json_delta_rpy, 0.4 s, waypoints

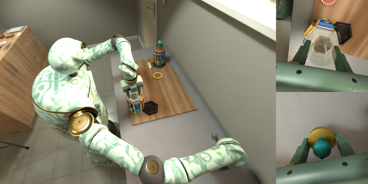R 570 -550 63, -1 -1 -100, 98 -21 -1, 58. L 366 -99 204, 0 1 -100, 100 -10 -1, 52. Base. Camera 274 -545 787, 16 61 -78, 92 -38 -11

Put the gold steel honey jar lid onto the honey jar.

{"right": {"position": {"x": 0.1, "y": 0.4, "z": 0.6}, "rotation": {"roll": 0.1, "pitch": 0.0, "yaw": 0.0}, "grip": 0.44}, "left": {"position": {"x": 38.8, "y": -8.7, "z": 0.0}, "rotation": {"roll": 1.9, "pitch": 1.9, "yaw": 2.2}, "grip": 0.38}, "base": {"forward": -0.1, "left": 0.0, "turn_left": 0.0}}
